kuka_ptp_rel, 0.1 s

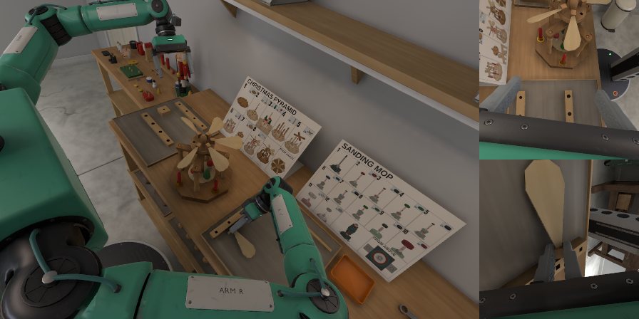R joints 82 45 -105 92 -60 94 -50, 468 -244 34, -68 13 -72, -73 -10 67, 13. L joints 104 60 -90 91 132 -87 -65, 579 284 328, -11 -61 -79, -99 17 1, 110. Torso joints 623. Base. Camera 181 -432 773, 52 42 -74, 74 -65 14

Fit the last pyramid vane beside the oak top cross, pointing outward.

R: PTP_REL {A1 0.27, A2 0.08, A3 0.15, A4 0.24, A5 0.19, A6 0.23, A7 0.27}
R: GRIP(0.0)
L: GRIP(110.0)
